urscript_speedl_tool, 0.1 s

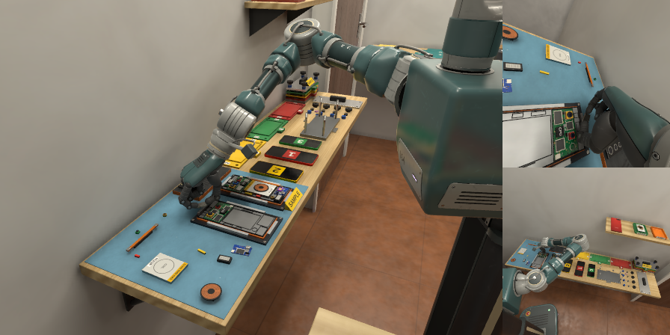R -121 501 723, -1 100 1, -89 0 -46, 8, tips 18 30 107, 18 63 108, 7 44 63, -9 41 57, -21 41 52. Base. Camera 1325, 0 48 88, 100 0 0

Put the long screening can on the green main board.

speedl(in_tool([0.101, -0.025, -0.017, -0.01, 0.00, -1.18]), a=5)
rq_move(255)
set_thumb([0.000, 0.000, 0.000])
set_index([0.000, 0.000, 0.000])
set_middle([0.000, 0.000, 0.000])
set_ring([0.000, 0.000, 0.000])
set_little([0.000, 0.000, 0.000])
set_base([0.000, 0.000, 0.00])
